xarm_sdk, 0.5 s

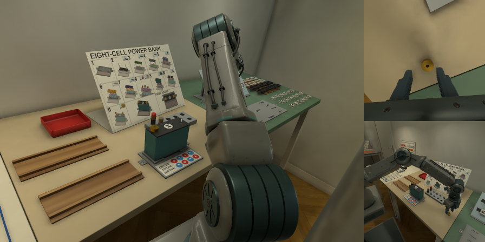R 533 -446 851, 0 -1 -100, 98 -21 0, 42. Camera -66 250 1282, 68 -55 -48, -58 -81 12
arm.set_servo_cartesian([532.7, -446.3, 850.7, 179.8, 0.3, 77.9])
arm.set_gripper_position(323)

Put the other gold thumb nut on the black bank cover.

arm.set_servo_cartesian([540.1, -445.7, 817.9, 179.9, 0.3, 77.9])
